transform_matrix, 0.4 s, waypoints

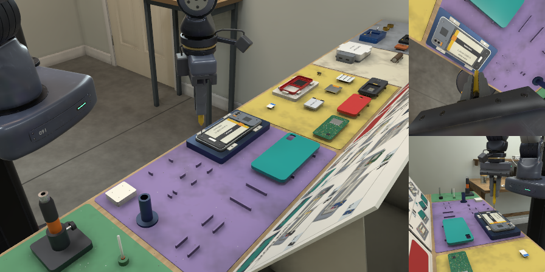R 456 130 100, 0 0 -100, 54 -84 0, 11. Base. Camera 713 -456 449, -33 77 -55, 92 38 -1
matrix: 0.843 0.538 -0.001 0.456 0.538 -0.843 0.000 0.130 -0.001 -0.001 -1.000 0.100; gripper: 0.011
base: 0.000 0.000 0.000

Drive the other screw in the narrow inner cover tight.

matrix: 0.823 0.568 -0.002 0.456 0.568 -0.823 -0.001 0.130 -0.002 -0.001 -1.000 0.101; gripper: 0.000
